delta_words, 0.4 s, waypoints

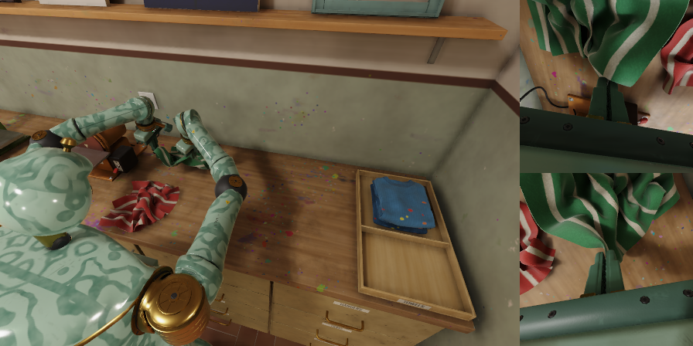R -280 613 770, -20 92 34, 55 -18 81, 2. L -451 609 822, -13 97 22, -35 16 -92, 2. Base. Camera 738, -1 68 73, 100 1 0

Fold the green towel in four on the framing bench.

R right 26 up 53 near 4 tipaway 4 tipright 5 close 1 L right 23 up 53 away 4 tipaway 6 cw 3 tipright 4 close 1 B500500500
